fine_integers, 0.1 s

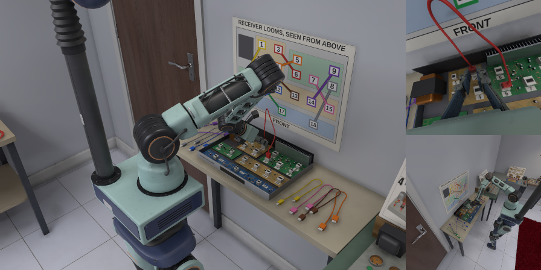R 617 132 55, 72 0 -69, 1 -100 0, 18. Base. Camera -426 -766 991, 53 65 -55, 75 -66 -6
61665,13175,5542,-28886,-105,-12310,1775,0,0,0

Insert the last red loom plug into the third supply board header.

61760,13067,4384,-28962,-93,-12098,0,10,5,1
